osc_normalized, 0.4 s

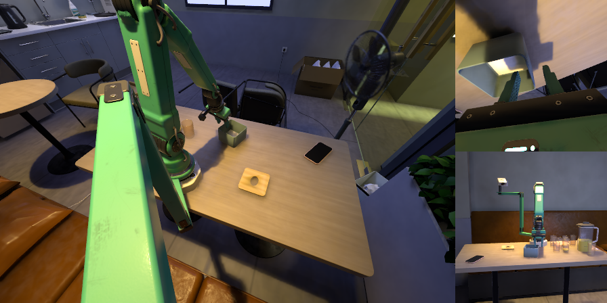R 276 179 804, 30 19 -94, -45 89 4, 44. Camera 14 -447 1307, 29 63 -73, 91 -42 0

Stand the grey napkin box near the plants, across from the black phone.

[0.047, 0.024, -0.128, 0.000, 0.000, 0.000, 0.20]
